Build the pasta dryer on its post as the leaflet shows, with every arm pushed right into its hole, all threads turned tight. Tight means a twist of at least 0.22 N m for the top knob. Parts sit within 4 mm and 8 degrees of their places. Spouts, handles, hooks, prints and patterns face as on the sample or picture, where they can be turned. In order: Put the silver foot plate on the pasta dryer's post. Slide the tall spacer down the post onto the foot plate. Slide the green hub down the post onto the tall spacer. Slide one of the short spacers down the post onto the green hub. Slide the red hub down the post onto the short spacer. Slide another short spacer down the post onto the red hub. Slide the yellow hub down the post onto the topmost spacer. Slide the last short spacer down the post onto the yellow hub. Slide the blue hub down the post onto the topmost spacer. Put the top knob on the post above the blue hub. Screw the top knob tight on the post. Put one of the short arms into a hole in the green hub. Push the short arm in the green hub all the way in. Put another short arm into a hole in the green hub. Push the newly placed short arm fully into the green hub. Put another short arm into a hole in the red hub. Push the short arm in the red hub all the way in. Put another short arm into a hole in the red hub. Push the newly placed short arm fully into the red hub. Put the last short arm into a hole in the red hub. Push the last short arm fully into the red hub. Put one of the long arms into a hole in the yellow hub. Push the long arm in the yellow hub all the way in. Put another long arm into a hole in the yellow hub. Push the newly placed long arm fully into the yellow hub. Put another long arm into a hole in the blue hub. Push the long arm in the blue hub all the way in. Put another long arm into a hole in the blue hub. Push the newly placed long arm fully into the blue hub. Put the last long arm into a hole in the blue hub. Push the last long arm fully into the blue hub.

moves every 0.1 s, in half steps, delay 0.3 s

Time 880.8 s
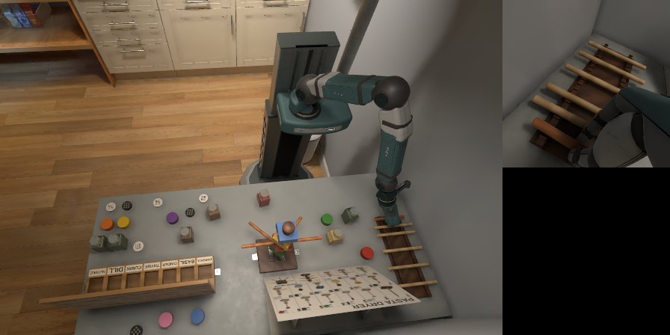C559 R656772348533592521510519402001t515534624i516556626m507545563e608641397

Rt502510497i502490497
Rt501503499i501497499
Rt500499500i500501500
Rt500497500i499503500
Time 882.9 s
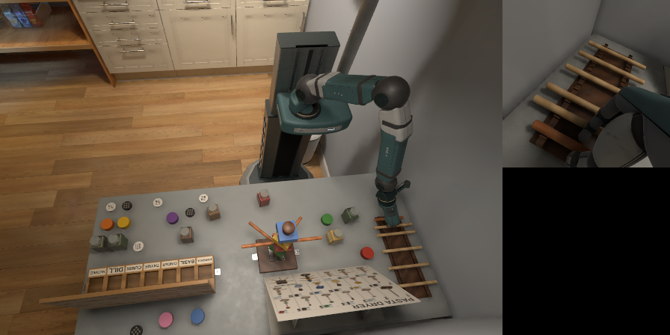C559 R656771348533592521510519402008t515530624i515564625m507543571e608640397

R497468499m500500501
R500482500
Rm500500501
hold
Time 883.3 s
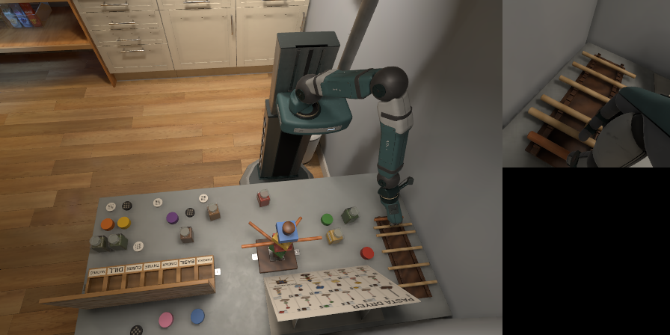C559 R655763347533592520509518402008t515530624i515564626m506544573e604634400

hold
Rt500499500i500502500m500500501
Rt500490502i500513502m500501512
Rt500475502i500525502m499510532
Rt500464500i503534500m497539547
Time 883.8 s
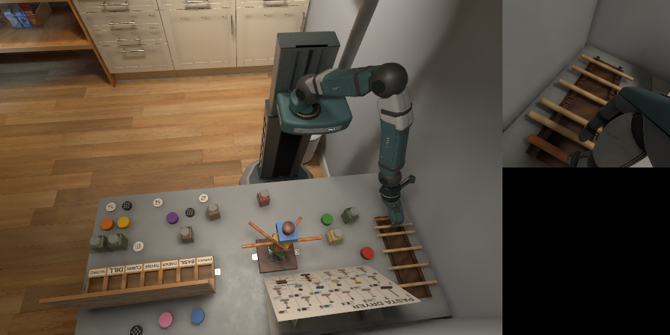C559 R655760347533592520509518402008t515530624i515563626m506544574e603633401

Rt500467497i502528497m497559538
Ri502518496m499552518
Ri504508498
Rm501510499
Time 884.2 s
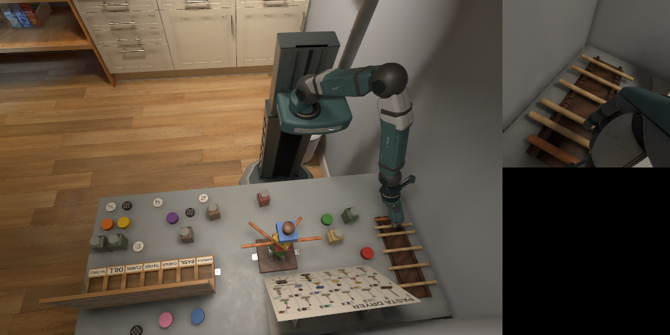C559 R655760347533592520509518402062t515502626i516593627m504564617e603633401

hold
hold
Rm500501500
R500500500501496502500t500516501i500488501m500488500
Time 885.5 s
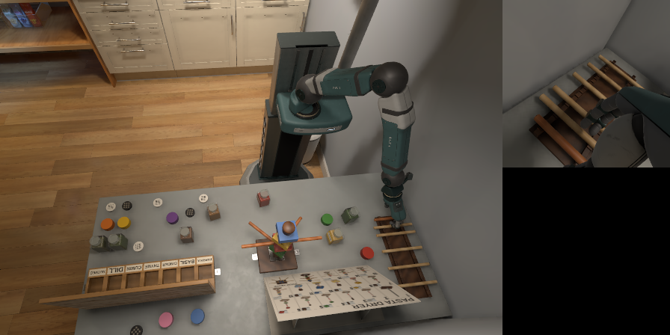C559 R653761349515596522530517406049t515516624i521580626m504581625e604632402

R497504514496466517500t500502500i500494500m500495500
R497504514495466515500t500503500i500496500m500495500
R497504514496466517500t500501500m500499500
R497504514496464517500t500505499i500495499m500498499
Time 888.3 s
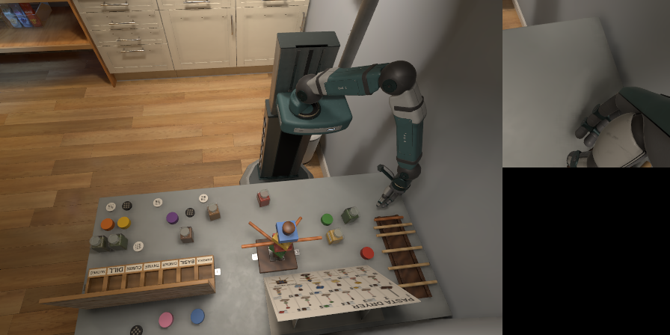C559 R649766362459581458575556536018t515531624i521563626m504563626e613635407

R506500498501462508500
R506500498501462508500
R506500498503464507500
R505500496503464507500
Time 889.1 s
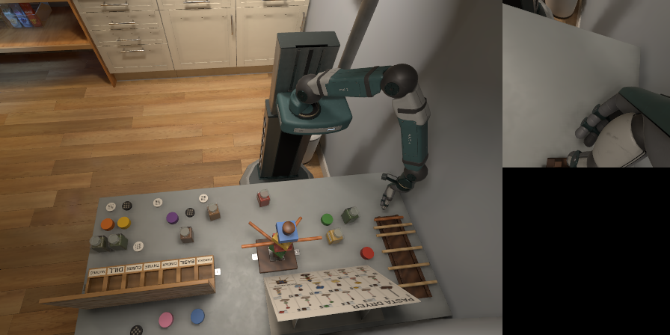C559 R652766361475579443541561567018t515531624i521563626m504563626e615638406

R507498495504462505500
R505500496504464505500
R505500496504466505500
R505500496504470505500
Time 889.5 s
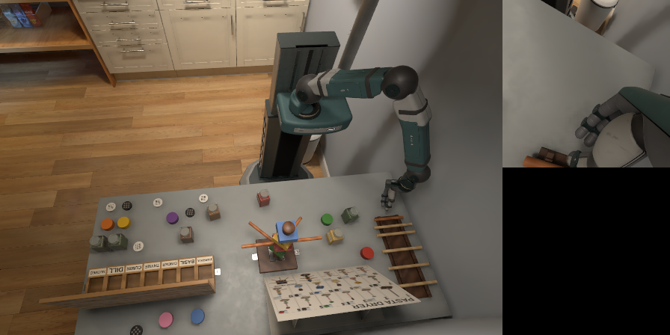C559 R653766360490579440516561578018t515531624i521563626m504563626e616639406

R505500496503474503500
R503500497503478503500
R501498497503486501500
hold
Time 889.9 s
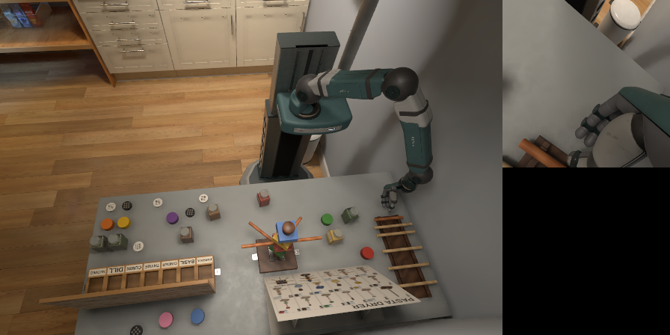C559 R655766359501581441495558581018t515531624i521563626m504563626e617640405

R500500500500498500500
R500500500
hold
R499502492501500502500
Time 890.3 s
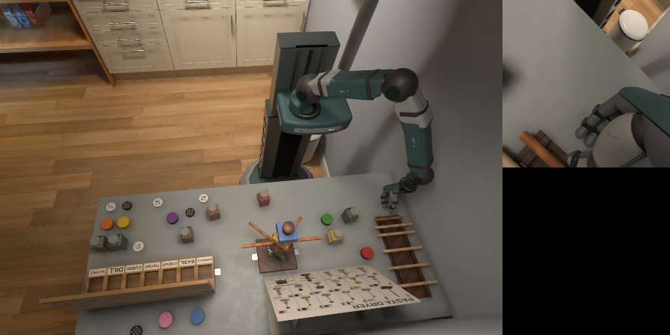C559 R656766358505582443487557581018t515531624i521563626m504563626e617640405

R498506479503500503500
R499510468504500505500
R499514468504502505500
R498516473
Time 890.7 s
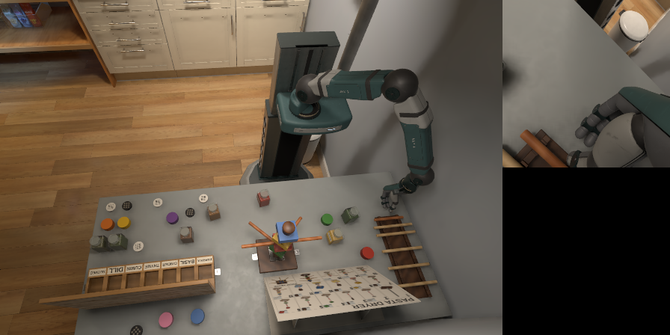C559 R656766357505582443487557581018t515531624i521563626m504563626e617641405

R497520480
R495520482500502500500
R495520487
R496514491500502500500
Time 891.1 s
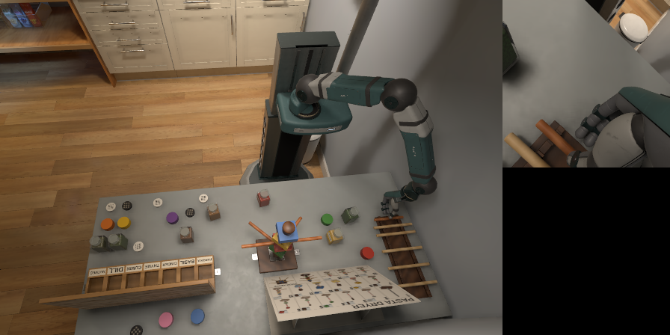C559 R655769351503584445486554583018t515531624i521563626m504563626e618646401

hold
R499504498
hold
Rm500502500
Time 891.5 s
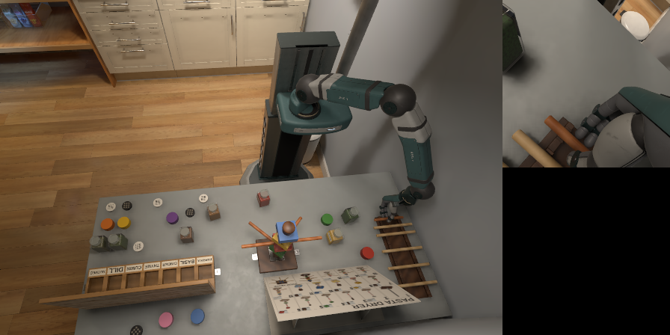C559 R654773349502584446487554583017t515531624i521563625m504562625e618649398

Rt500505500i500496500m500496500
hold
Rt500505500i500495500
Rt499500500i500495500m500496500
Rt500503499i500498499m499500500
Rt501511497i499495498m500498499
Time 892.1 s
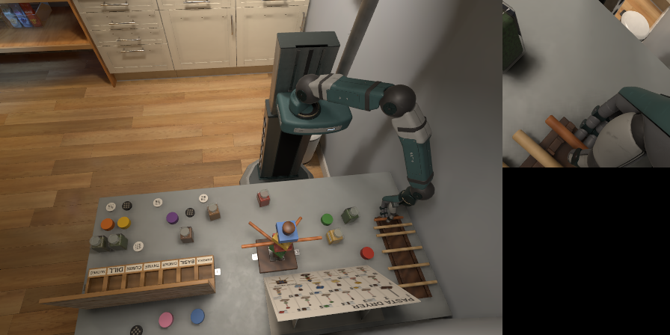C559 R654773349502584446487554583010t515534624i521559625m504558625e618650398

Rt502518494i499492496m500497498
Rt502519493i499490496m501495498
Ri500489496m501494498
hold
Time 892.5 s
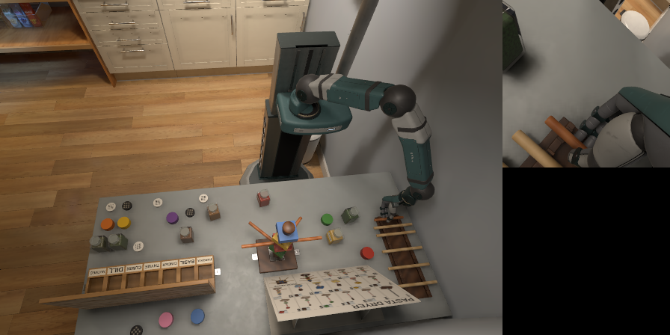C559 R654773349502584446487554583008t515535624i521558625m504558625e618650398

Rt501517494
Rm500494497
hold
R500488500
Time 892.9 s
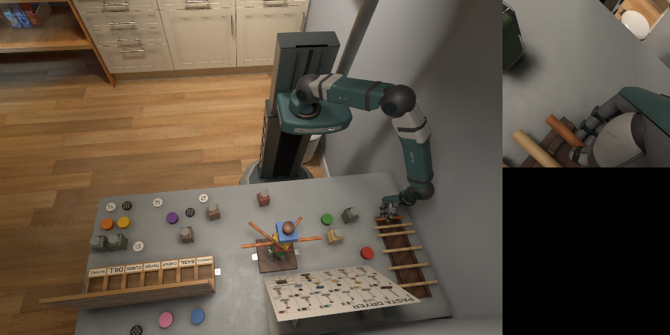C559 R654773349502584446487554583006t516536624i522558625m505558625e618650398

R500470500
R490452506
R472446515497502499500
R450444526496504495500
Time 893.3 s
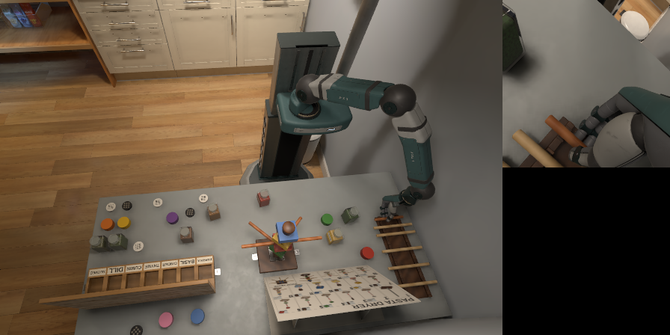C559 R654771349502584445487554583006t516536624i522558625m504558625e618649398

R431442537493506494500
R418440542493508494500
R412442545494510496500
R409446537496516495500
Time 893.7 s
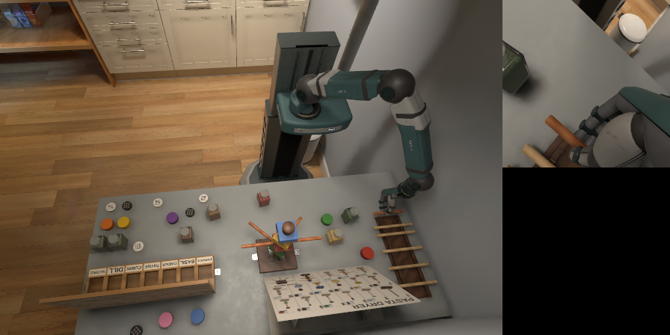C559 R647761353503583444490556582006t516536624i522558625m504558625e612639402

R406450528497520497500
R401456515497528499500
R401464504499534498500
R405472494500538500500
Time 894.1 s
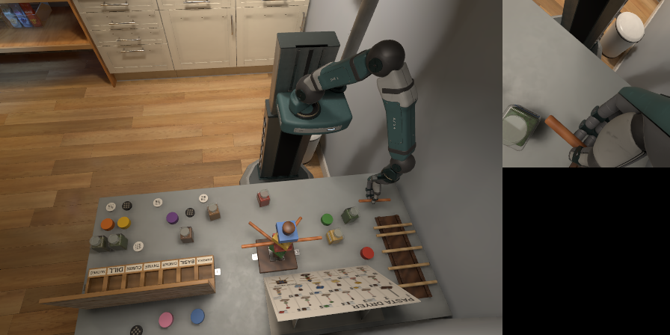C559 R629749361501580440499560580006t516536624i522558625m504558625e599622412

R413478484502538499500
R417484478503540501500
R419486478503540501500
R420488477503540501500
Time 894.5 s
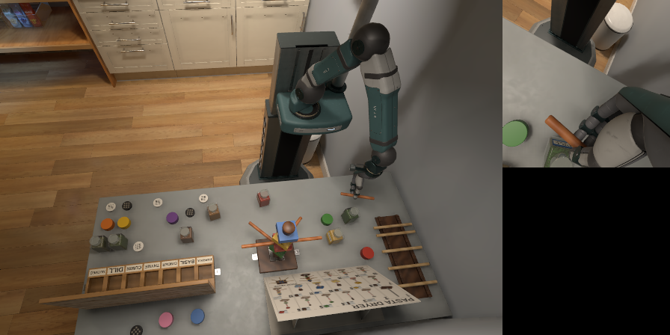C559 R609742361488579440518561577006t516536624i522557625m504558625e586614418

R422488476503538501500
R422488476503540501500
R422488474500540500500
R422488476500540500500
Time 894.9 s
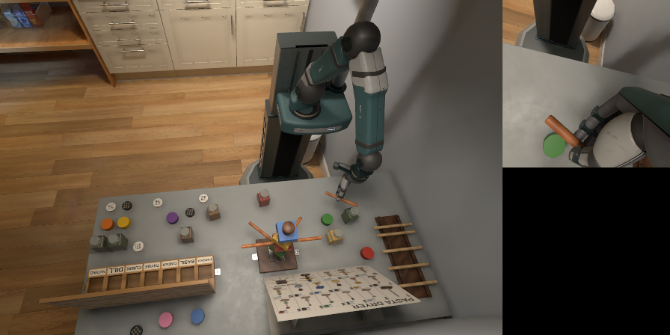C559 R591739357471580447539560570006t516536624i522557625m504558625e579613417

R422488476502538499500
R422488474503538501500
R422488474503538501500
R419488473500540500500
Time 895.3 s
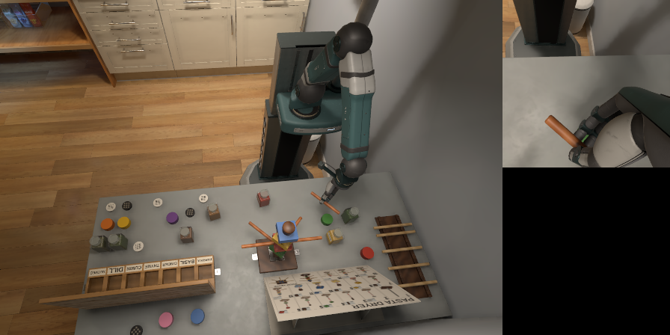C559 R575736352457580458556560557006t516536624i522557625m504558625e573613415

R419488473500540500500
R417488474503540501500
R415488475503538501500
R418488476502536499500
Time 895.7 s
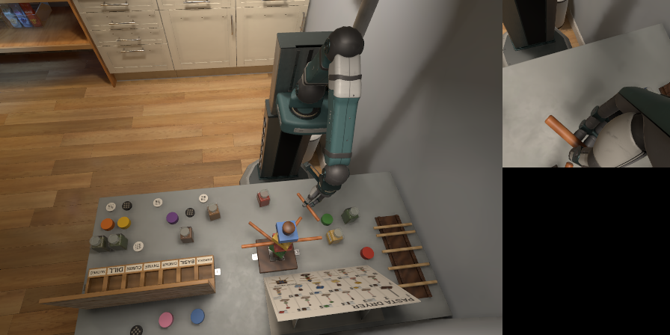C559 R558734348447580472570559540006t516536624i522557625m504558625e567614412

R427488477500532500500
R438490479500528500500t502517494i498488496m500493497
R449492483500522500500
R466496490500514500500
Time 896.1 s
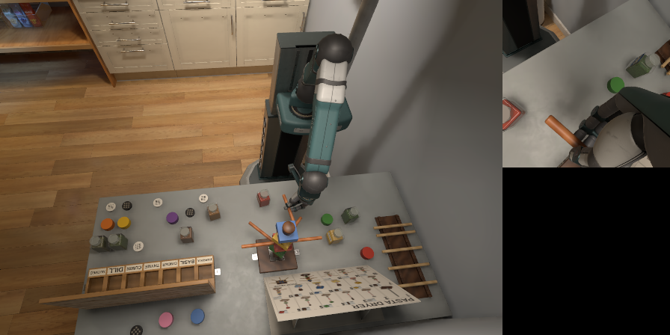C559 R540732343442581489578559521006t516536624i522557625m504558625e560617408

R485498495500506500500
hold
hold
R502502495506498498500
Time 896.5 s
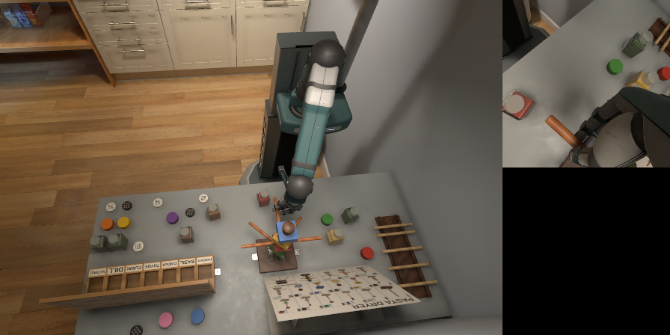C559 R531730340441581497580559511006t516536624i520557625m504557625e555619405

R501504487510496498500
R501506480508496499500
R501504480
R502500489
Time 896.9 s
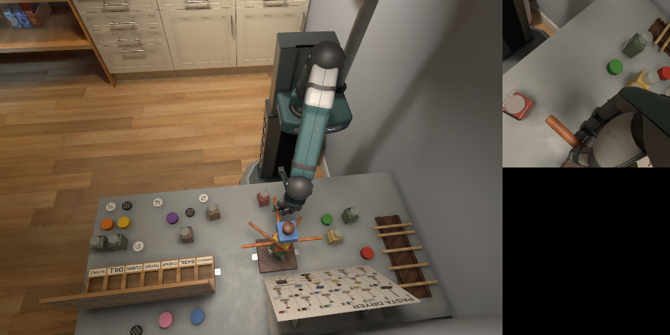C559 R531730340441581499580558513006t516536624i520557626m504557625e555620404

hold
hold
hold
R500498496
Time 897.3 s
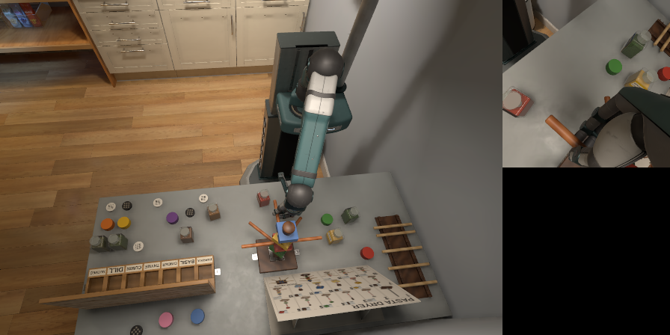C559 R531731337442581500580558515006t516536624i520557626m504557625e554622401

R501498491
R501500491
hold
Rt499516494i500488495
hold
Rt499512496i500491497m500496498
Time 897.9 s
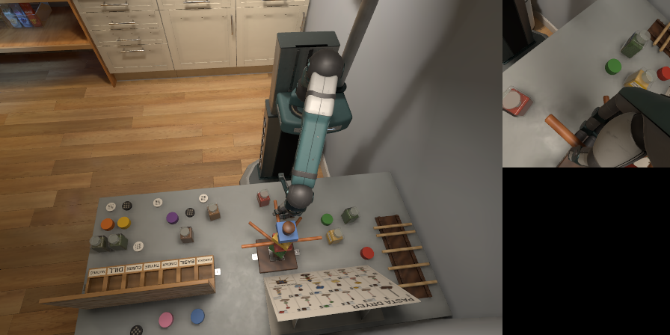C559 R532731336442581500580557515006t517536624i520557626m504557625e554623400

R499500498t500504499i499497499m500499499
R500500500t500499500i499501500m500501500
Rt500497500i499503500m500503500
R500498500t500495500i500505500m500505500
R500498500500500500500t499495500i500507500m500506500
Ri501504500
Rt499499500
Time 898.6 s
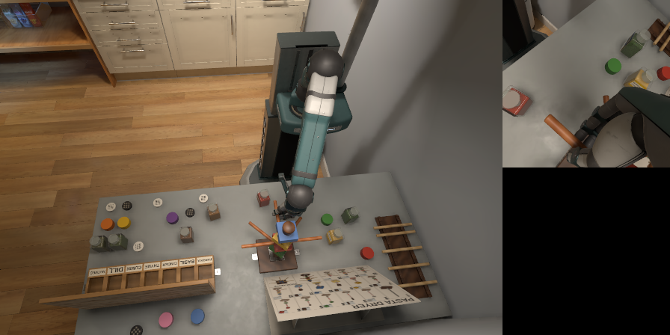C559 R532731336442581500580558515011t517533624i520560626m504559625e554623400

Rt499500500
R500500504
R498500522498500501500
R495500543494500500500
R492498563492500501500
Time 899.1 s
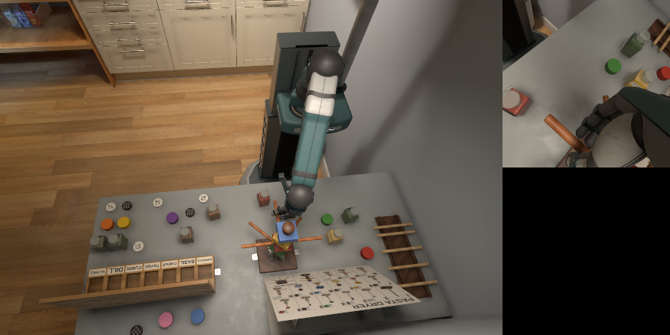C559 R532731336442581500580558515020t516529624i521565626m504564625e554623400

R491496572492500501500
R494496573492502501500
R491496566493502503500
R481492539
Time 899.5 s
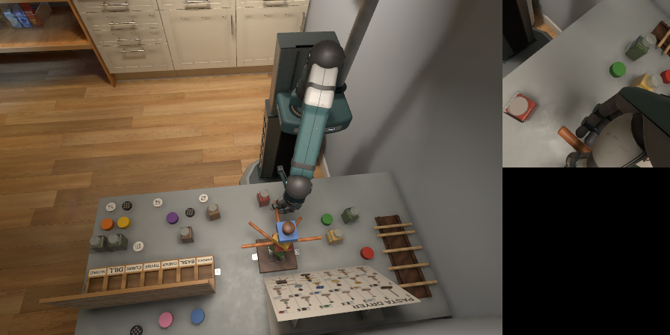C559 R531731344441581497580559513020t516529624i521565626m504564625e555618407

R473490513498500501500
R475492490
R485494482
R495496481
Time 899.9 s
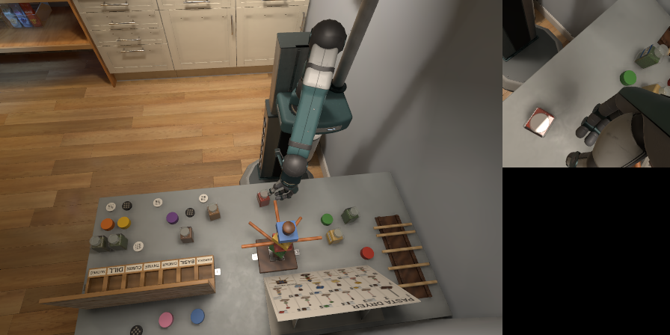C559 R528730356440580493579560509020t516529624i521565626m504564625e555612417

R500498478
R501498476
R501498474
R501500470m499500501
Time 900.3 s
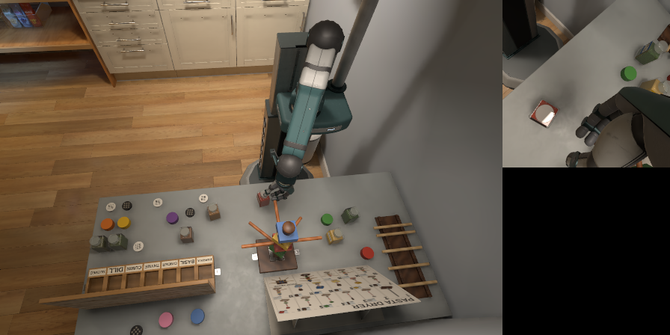C559 R525728354440580493579560509020t516529624i521565626m504564625e554613416

R502500467
R503498464
R503498464
R503498463m497498499
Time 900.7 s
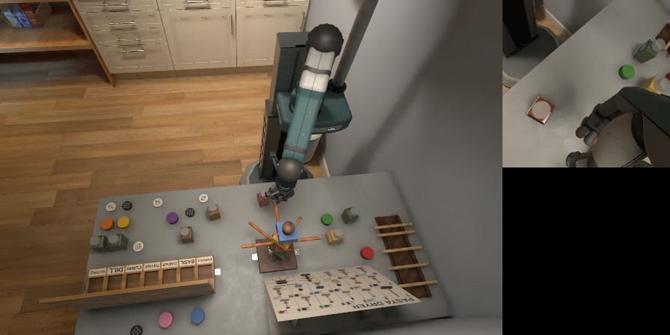C559 R525728351441580494580560510021t516529624i521565626m506565625e554614414

R503498458
hold
R502498461m494496498
Rm494494498
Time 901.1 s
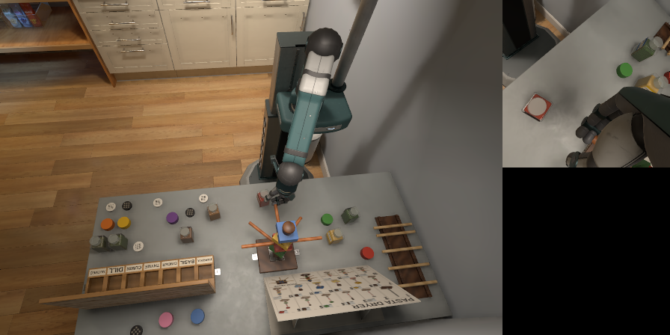C559 R525728348441580495580559511021t516529624i521565626m507566626e553616411

Rm493493497
R503498463m493492497
R502500471m493491497
R503502480m494491497
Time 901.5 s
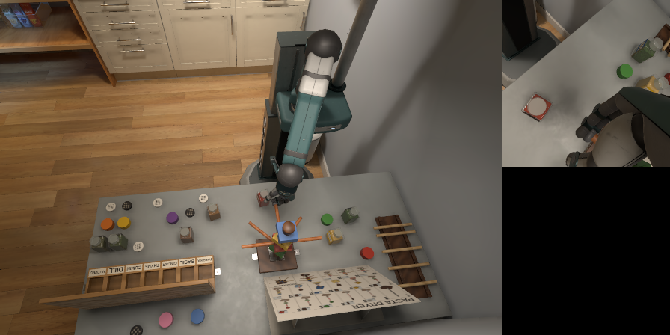C559 R525728348441581495580559512022t516529624i521565626m508568627e553616410

R504502488m494492497
R503502492493506503500m496494497
R502500493m497497498
R502500493m497500499
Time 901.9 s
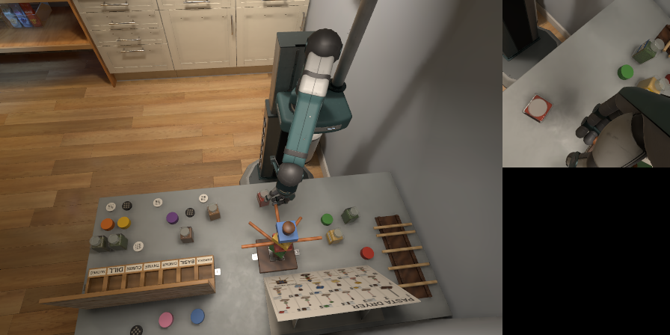C559 R525729349441581495580559512020t516529624i521565626m505564625e553616411

R500500496m498502501
R497498499m498504502
R498494505m499505502
R502488512m499505502
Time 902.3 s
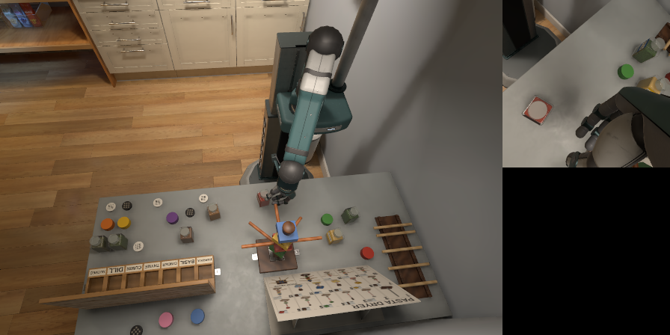C559 R526729350441580494580560510017t515529624i521565626m502558622e554615413

R509472513500498500500m500504501
R518458512500496500500m502502501
R518456508500496500500m503501501
R513464506m503500500
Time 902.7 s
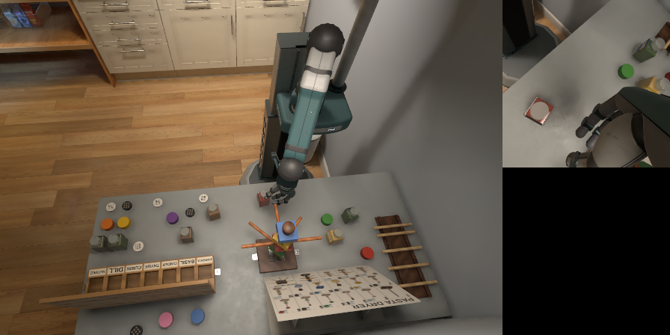C559 R526728352440580493579560509019t515529624i521565626m501563624e554613415

R505480502500498500500
R503492501
hold
hold
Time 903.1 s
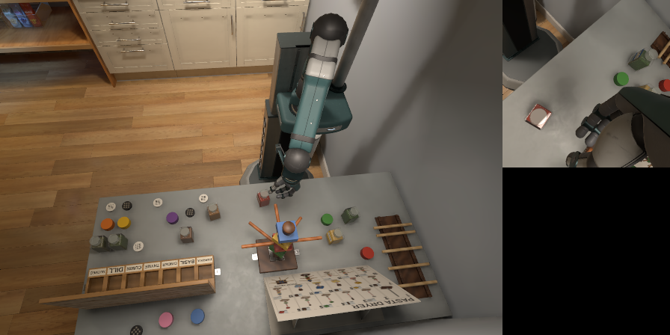C559 R529720354440580492579560511020t516529624i521565626m503565626e557610421

R517506500502492499500t500501500i500499500
R536510499506484498500m500499500
R555514498508478499500i500499500
R567518496508474499500
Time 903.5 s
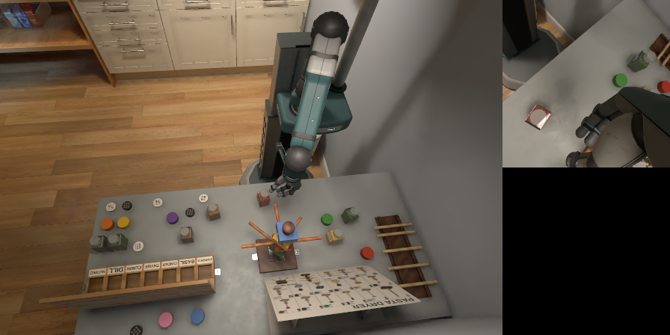C559 R529719354440580491579560511020t516529624i521565626m504564625e557610422

R576520497510468498500
R582522496510464498500
R584522496510464498500
R582524496512464498500
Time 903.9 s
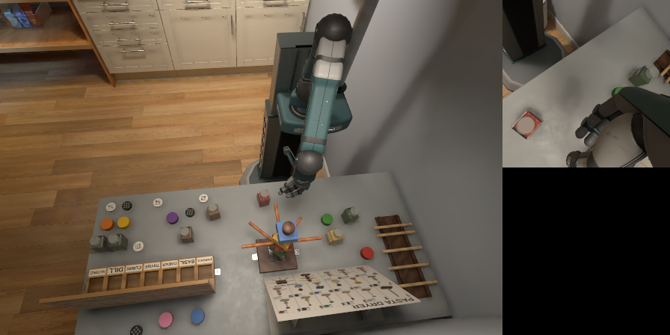C559 R539722353443581487577559525018t516530624i521564626m504564625e560611420

R582522496512462498500
R582524496512462498500
R583524494510464498500
R583524494511464500500
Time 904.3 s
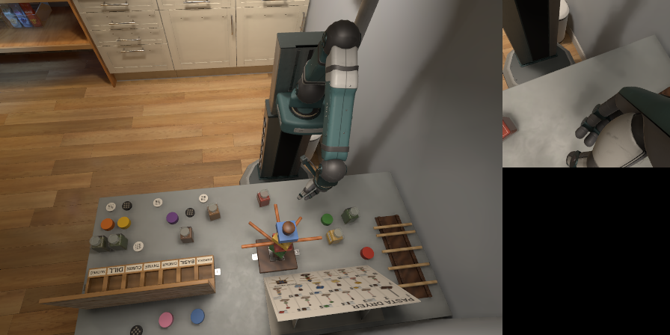C559 R557726352448583479568555548018t516530624i521564626m504563625e566612416

R584524496513464499500
R586524495513464499500
R585524493513464499500
R587524492513462499500
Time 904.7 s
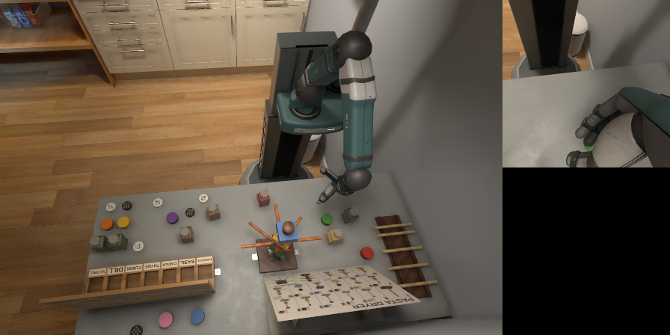C559 R575731351455585473553550569018t516530624i521564626m504563625e573616410

R591526493513464499500
R593528492511464500500
R596532493508466499500
R599534494506466498500
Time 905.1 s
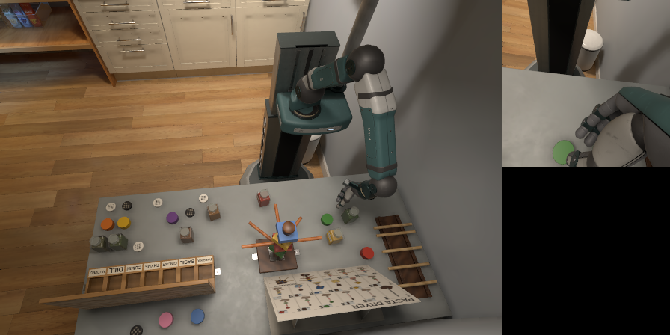C559 R594736350462588471533542584018t516530624i521564626m504563625e584622403

R599538496503468497500
R598542499500470496500
R594546500495474493500
R593550503489476489500
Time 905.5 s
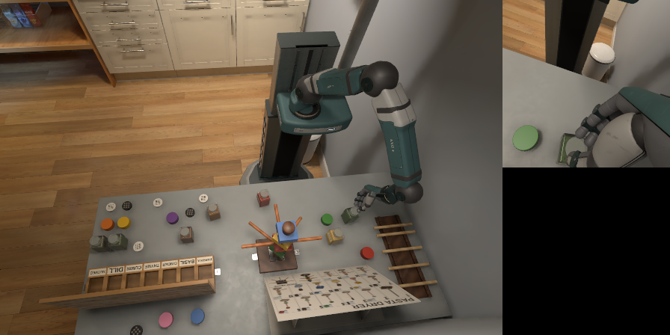C559 R612742349469590469514537592018t516530624i521564626m504563625e596631398

R591552503486478486500
R590554506483480485500
R585552504483484485500
R576546503486486486500
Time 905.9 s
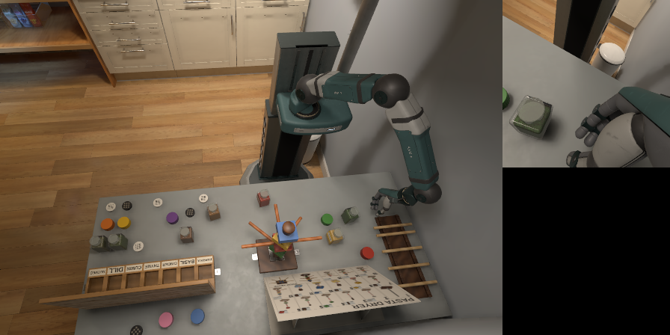C559 R636752349480590461494539592018t516530624i521564626m504563625e608640398

R558536501489488489500
R539524502493492492500
R520512501
hold
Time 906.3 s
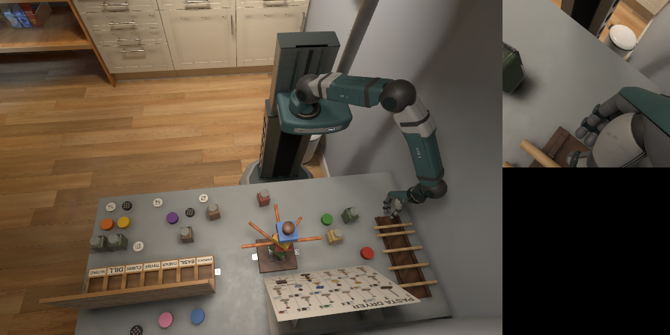C559 R655763350494587450488549586018t516530624i521564626m504563625e617647399

hold
hold
hold
R494504485499500496500
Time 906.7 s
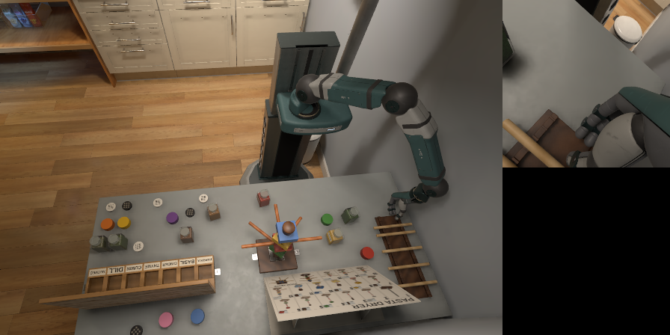C559 R660766350499585448486552584018t516530624i521564626m504563625e620649400

R490508474496498495500
R490512469
R494514472497500497500
R500518477
R504520483
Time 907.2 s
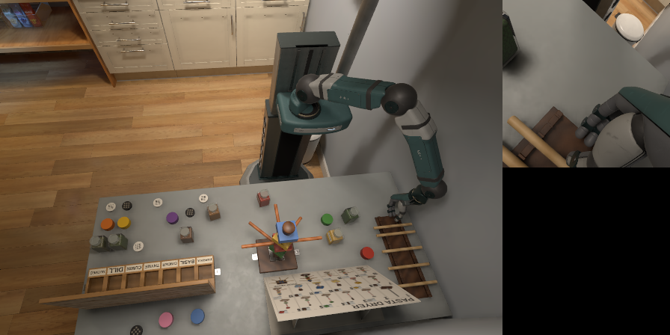C559 R659767347500584446487553584018t516530624i521564626m504563625e619650399

R508520486
R508518488
hold
R501504497
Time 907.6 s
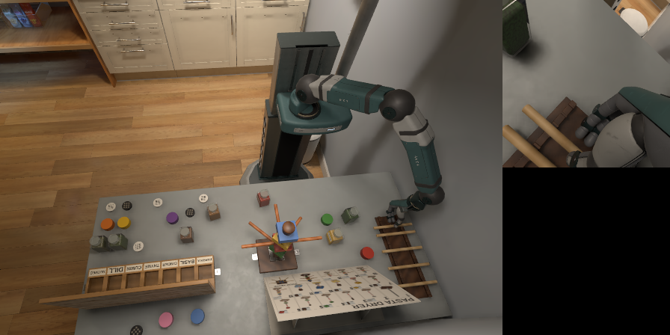C559 R659770343502584445487554583018t516530624i521564626m504563625e619654396

hold
Rm500502501
Rt499505500i500495500m500497501
hold
